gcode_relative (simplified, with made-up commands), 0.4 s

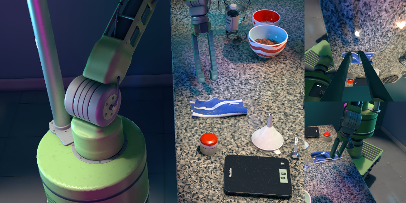R 640 189 1004, -9 -36 -93, 93 -36 5, 25. Camera -361 -1069 2232, 39 66 -64, 84 -54 -4

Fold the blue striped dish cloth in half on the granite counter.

G91 G1 X29.5 Y-46.9 Z-3.5 A13.5 B-4.9 C-7.0 S25.5
